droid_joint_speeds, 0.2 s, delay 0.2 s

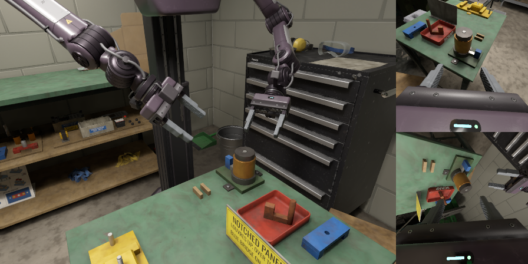R joints 24 80 -72 117 -7 -1 81, 407 -201 952, 47 58 -66, -48 80 36, 75. L joints 15 43 -58 94 -21 0 -152, 430 22 876, 35 -76 -55, -91 -41 0, 78. Torso joints 874. Base. Camera 860 -488 1197, -75 49 -44, 57 82 -4

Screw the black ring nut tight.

[0.00, -0.03, 0.00, -0.01, -0.01, -0.02, 0.00, 0.32, 0.00, 0.00, 0.00, 0.00, 0.00, 0.00, 0.00, 0.29, 0.000, 0.000, 0.000, 0.00]
